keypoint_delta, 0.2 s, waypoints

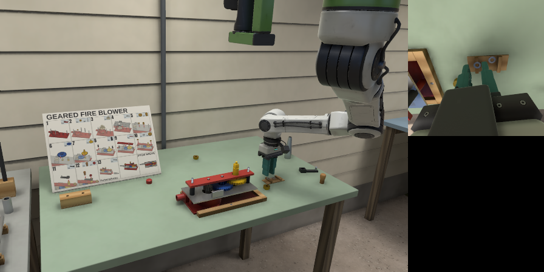R 287 564 1184, 0 100 0, 82 0 57, 23. Base. Camera 609, 1 33 94, 100 -4 0

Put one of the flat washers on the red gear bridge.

R502506500491500494509500506 B500500500
